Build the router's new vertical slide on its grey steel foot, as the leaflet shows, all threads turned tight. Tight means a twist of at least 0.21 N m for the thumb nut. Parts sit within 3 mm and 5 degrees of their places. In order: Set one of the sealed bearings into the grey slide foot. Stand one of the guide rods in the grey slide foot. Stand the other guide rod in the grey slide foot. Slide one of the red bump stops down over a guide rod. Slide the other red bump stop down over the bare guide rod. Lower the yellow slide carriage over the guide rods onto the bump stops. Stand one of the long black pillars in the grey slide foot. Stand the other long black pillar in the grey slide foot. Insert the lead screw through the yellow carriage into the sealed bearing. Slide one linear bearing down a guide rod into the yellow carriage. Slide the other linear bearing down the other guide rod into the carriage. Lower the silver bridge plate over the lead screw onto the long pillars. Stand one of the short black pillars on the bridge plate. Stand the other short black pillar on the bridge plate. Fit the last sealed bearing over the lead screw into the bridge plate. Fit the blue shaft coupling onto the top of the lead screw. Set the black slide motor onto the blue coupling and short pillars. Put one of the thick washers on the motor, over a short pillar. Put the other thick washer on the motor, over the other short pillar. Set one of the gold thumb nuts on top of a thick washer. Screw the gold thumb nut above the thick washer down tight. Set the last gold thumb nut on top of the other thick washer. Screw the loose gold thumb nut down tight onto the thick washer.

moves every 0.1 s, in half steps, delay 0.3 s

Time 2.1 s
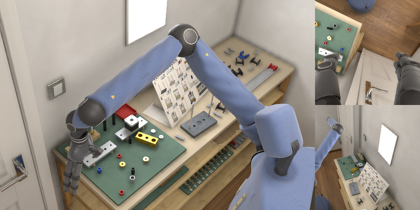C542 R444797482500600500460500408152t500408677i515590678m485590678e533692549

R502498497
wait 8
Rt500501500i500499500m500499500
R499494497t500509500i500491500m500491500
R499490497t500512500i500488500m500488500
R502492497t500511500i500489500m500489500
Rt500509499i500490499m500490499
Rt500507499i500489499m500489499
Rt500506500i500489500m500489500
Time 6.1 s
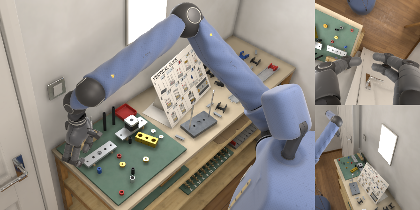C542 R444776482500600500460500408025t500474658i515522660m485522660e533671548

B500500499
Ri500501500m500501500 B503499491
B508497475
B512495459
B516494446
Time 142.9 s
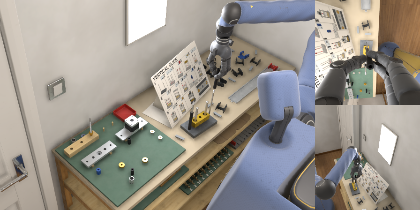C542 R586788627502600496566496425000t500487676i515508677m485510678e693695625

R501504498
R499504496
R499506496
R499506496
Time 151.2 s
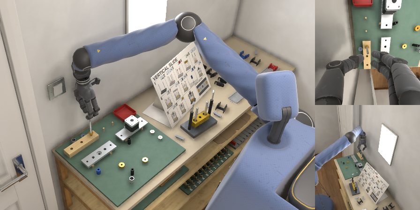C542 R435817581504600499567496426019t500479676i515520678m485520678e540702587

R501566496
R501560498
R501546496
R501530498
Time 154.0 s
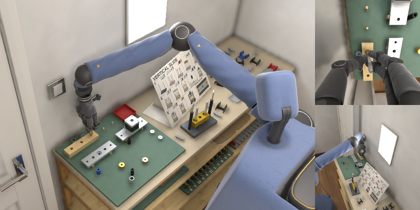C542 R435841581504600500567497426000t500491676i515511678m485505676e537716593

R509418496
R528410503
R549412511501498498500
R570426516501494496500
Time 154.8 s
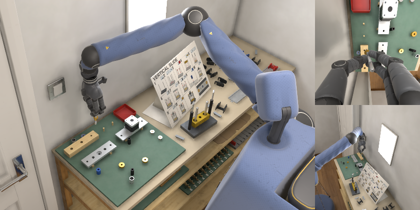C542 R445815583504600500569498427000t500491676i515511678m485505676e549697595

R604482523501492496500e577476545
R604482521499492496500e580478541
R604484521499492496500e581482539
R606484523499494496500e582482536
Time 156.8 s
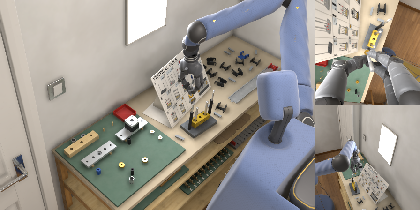C542 R557800610511599502585491449000t500491676i515511678m485505676e650681627

R512586501e485540525
R503566497
R501544496
R503518497
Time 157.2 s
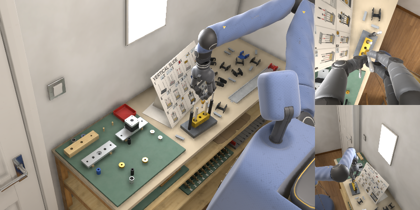C542 R571814614513599502587489452000t500491676i515511678m485505676e659690632

hold
R499496498
hold
hold
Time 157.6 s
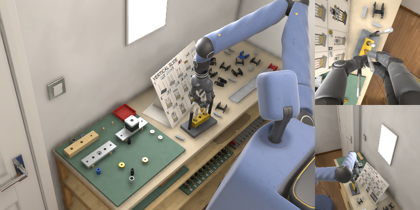C542 R572825614514599502587489452000t500491676i515511678m485505676e656695635

hold
hold
hold
hold
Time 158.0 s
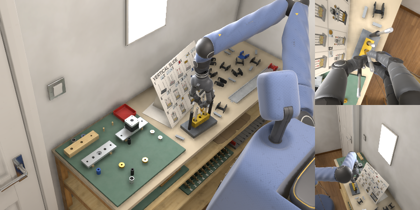C542 R571825614514599502587489452000t500491676i515511678m485505676e656695635

R499498496
R497502495499500502500
R497504495499500504500
R500504494499500504500
R500504494499500504500
R498504493
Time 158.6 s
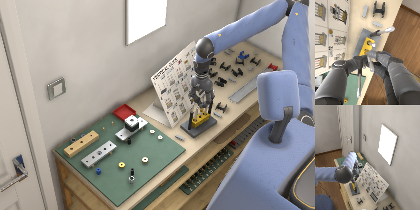C542 R571826614513599502587490452000t500491676i515511678m485505676e656696635

R499504496499500502500t500506498i500489496
R499506496
R501508496
R501508496
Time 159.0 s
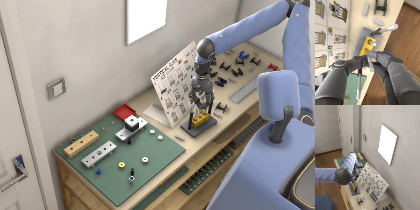C542 R571828613510599501587491452000t500491676i515511678m485505676e658698636

R501506498
R501506498
R499508496
R499508496
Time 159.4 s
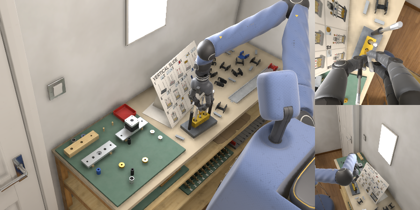C542 R571830613510599501587492452000t500490676i515510678m485505675e658699637

R501508496
R501506498
R501506498e499504502
R501508498
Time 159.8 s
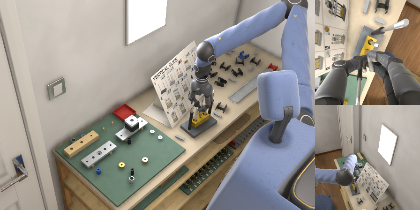C542 R571832613510599501587492452000t500490676i515510678m485505675e657700638

R499508496
R501506496e506524510
R501506496e509532513
R501508498e509534515
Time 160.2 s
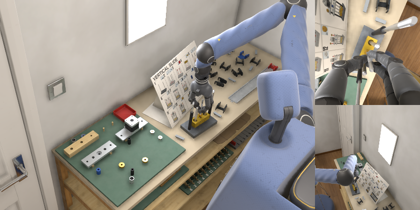C542 R571835613510599501587492452000t500490676i515510678m485505675e656701638

R501508498e507528512
R501508496
R499508496
R499506498
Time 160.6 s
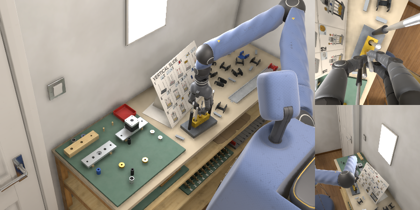C542 R571837613510599501587492452000t500490676i515510678m485505675e657706640

R501504498
hold
R501496496
hold
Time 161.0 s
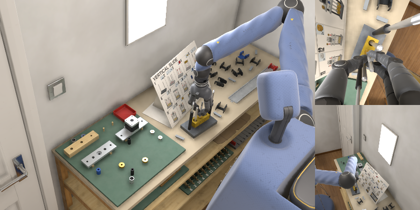C542 R571839613510599501587492452000t500491676i515510678m485505675e656708641

hold
hold
hold
hold
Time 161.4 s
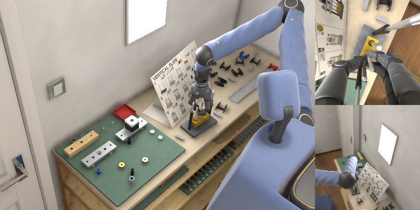C542 R571839613510599501587492452000t500490676i515510678m485505675e656708641

Rt500504499i500494498m500499500
Rt500501500i500499500m500499500
Rt500499500i500501500m500501500
Rt500497500i500502500m500503500
Rt500496500i500503500m500505500
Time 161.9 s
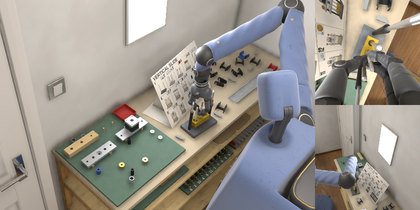C542 R571839613510599501587492452000t500490676i515511679m485505676e656708641

Rt500492500i500507499m500509501
Rt500492500m500509502
Ri500504499m500508502
Rm500505501
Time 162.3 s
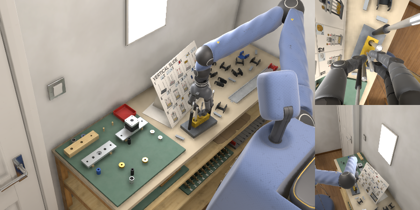C542 R571839613510599501587492452002t500487677i515514679m485508676e656708641

Rm500503501
hold
Rm500501500
Rm500501500
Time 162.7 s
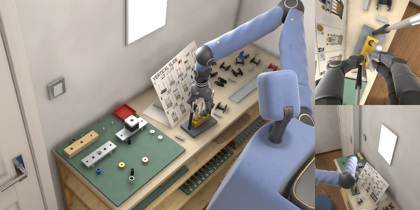C542 R571839613510599501587492452016t500480677i515518678m485517678e656708641

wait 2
R501476498t500495500i500506500m500506500
R501450498
R499422496i500505500
R500404494e529458476
R494392490e526448472
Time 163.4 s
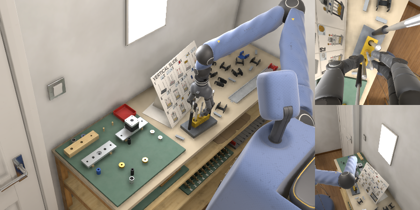C542 R571836613510599501587492452021t500478677i515521678m485521678e657707641

R488392482e513450472
R470408463500504500500e488452476
R451428444500506500500e459454481
R436456428498508501500e436462485
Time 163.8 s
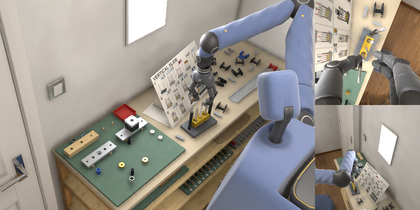C542 R570815612509600501587492452027t500475677i515524678m485524678e663698636

R428480417498508501500e424472491
R427500415497508503500e417484493
R427510415497508503500e412492496
R429518415497510503500e410500497
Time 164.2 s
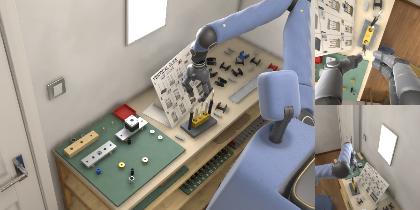C542 R559802600508600500585493448027t500475677i515524678m485524678e654687631

R429526416499510504500e405506498
R430534418498508506500e404512496
R430538420497508505500e404518494
R432544420497508505500e403524493
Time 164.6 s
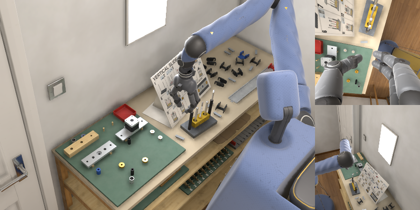C542 R543805582507600499581494442027t500475677i515524678m485524678e634683628

R433548423497508503500e401530491
R435552423497508503500e400534488
R435554423497508505500e402540487
R435554425498508506500e401540483
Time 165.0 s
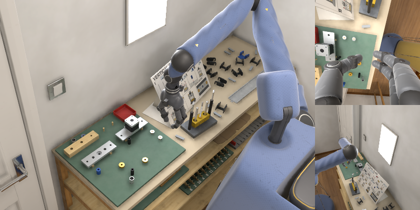C542 R529814565505600498578495438027t500475677i515524678m485524678e610684625

R435554425498508506500e403542477
R435554423497508503500e404544473
R435554423497508503500e407548470
R435554425499508504500e408548466
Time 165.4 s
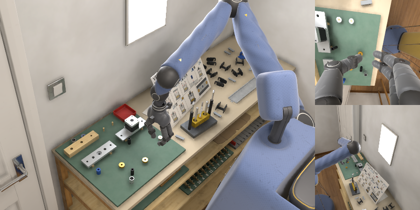C542 R514825550503600497575496433027t500475677i515524678m485524678e587691620

R437552426498508506500e414550465
R438550428497508505500e422550465
R443548434497506503500
R457536450499504504500
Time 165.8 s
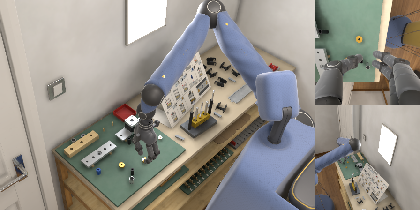C542 R500837534501600496571496429027t500475677i515524678m485524678e565699612

R472524466499504504500
R486510484
hold
hold
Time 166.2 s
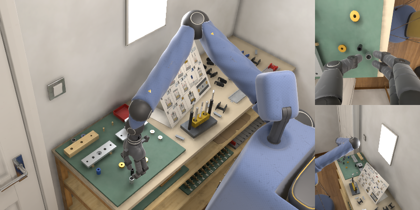C542 R490846522499600495568497427027t500475677i515524678m485524678e550708603

hold
R500512494
R500524492
R500530492
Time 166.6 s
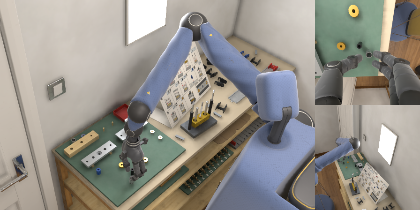C542 R489847521498600494567497426027t500475677i515524678m485524678e548710602

R500530494
R501526496
R501518498500500500500e496512501
R501508498
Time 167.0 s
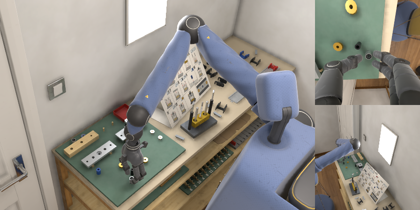C542 R488852520498600494567497426027t500475677i515524678m485524678e546713602

hold
hold
Rt500504500i500496500m500496500
Rt500505500i500495500m500495500
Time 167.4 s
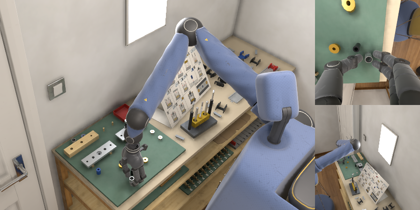C542 R489856519498600494567497426027t500475677i515524678m485524678e544716602

Rt500505500
Rt500505500i500495500m500495500
Rt500505500i500495500m500495500
Rt500505500i500495500m500495500
Rt500502500i500495500m500495500
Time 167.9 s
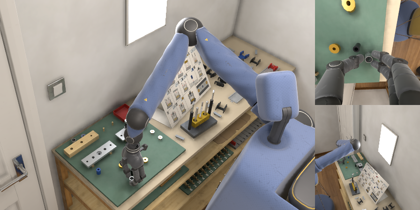C542 R489856520498600494567497426018t500480677i515520678m485520678e544716602

Rt500502499i500499499m500499499
Rt500505498i500498499m500497499
Rt500508497i500496498m500496498
Rt500508497i500495498m500494498
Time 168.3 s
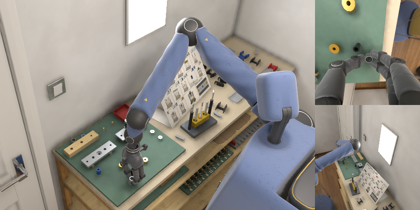C542 R489856520498600494567497426011t500482677i515516679m485516679e544716602

Rt500508497i500494498m500493498
hold
hold
R501476498m500493497
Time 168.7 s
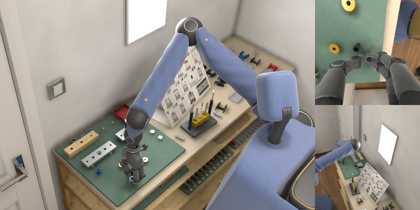C542 R489856520498600494567497426009t500484676i515515678m485516678e544716602

R503450503
R516428517
R533418533e562444531
R545418549e579440539
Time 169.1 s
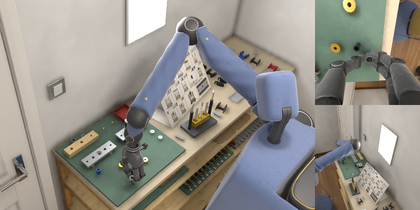C542 R489853520498600494567497426008t500484676i515515678m485516678e545715602

R551426557e586450545
R554432562e591458548
R556436564e594462545
R558440565e599466542
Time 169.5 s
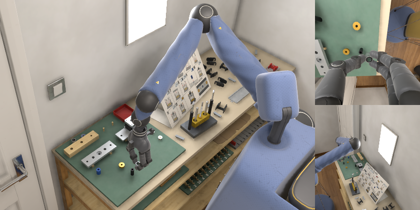C542 R496836528498600494567497426008t500484676i515515678m485516678e558703608

R558440565e602470539
R558440565e602472537
R558440565e605472533
R560440565e608476528
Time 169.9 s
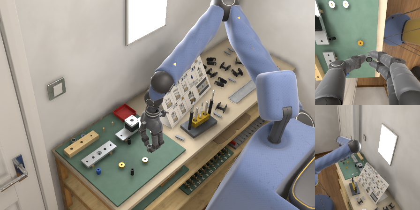C542 R508823543498600494567497426008t500484676i515515678m485516678e579694618

R559440567e609480524
R559442567e608484520
R559446567501502498500e609488518
R561452569e609496516
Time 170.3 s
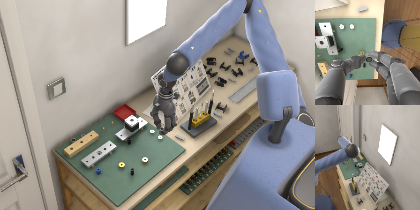C542 R521810557498600494567497426008t500484676i515515678m485516678e602688625

R564456572e610500514
R565462575
R565468577502500499500
R567478577e599520509
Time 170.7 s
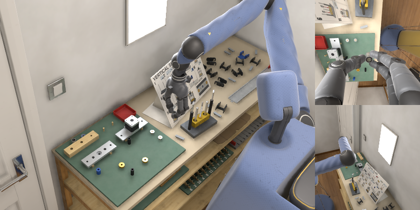C542 R534799573498600493567496425008t500484676i515515678m485516678e627685629

R567486577e595522508
R568498580e592526505
R565514577e586514495
R559540567e570522500
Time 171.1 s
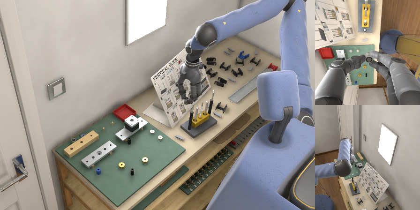C542 R549794590498600493567496425008t500484676i515515678m485516678e650688631

R546562553e548540513
R528580534e521550522
R512584516
R503566503e495548526
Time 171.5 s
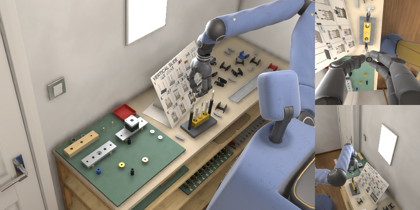C542 R563799605498600493567496426008t500484676i515515678m485516678e669692631

R501542498e496542522
R501518496e501522511
hold
hold
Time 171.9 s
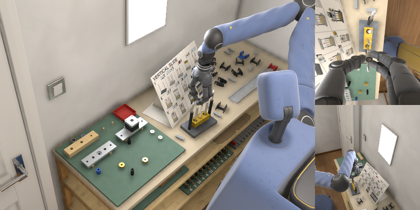C542 R565816609499600493566496425008t500484676i515515678m485516678e670702636

hold
R499498498
R499502498
R501506498500502500500
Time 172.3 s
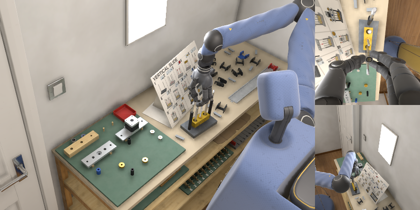C542 R566817609499600494566496425008t500484676i515515678m485516678e669704637

R501506496
R499506496502500501500
R499506498
R499506498
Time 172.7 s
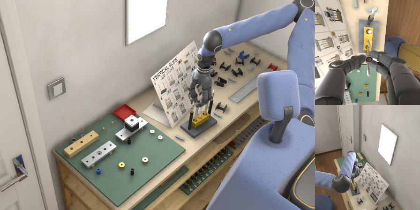C542 R565819609499600494566496425008t500484676i515515678m485516678e669704638

R501506496
R501506496
R501506498
R499506498
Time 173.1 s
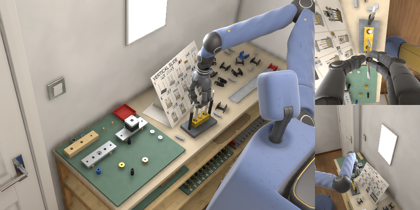C542 R565820609498600495566497425008t500484676i515515678m485516678e668705638

hold
hold
hold
R501518496
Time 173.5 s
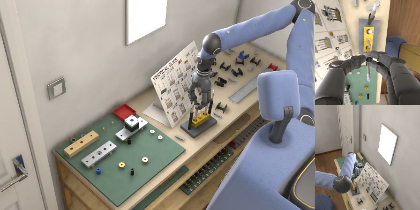C542 R565822609499600494566497425008t500484676i515515678m485516678e668706639

R501540496
R499554498e488526513
R499556498e486528513
R499556496e488532513
